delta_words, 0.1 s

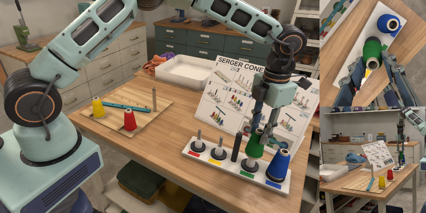R 296 430 507, 0 100 0, 27 0 -96, 40. Base. Camera 597, -1 54 84, 100 3 0

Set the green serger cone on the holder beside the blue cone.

R down 28 tipaway 0 close 12 B500500500
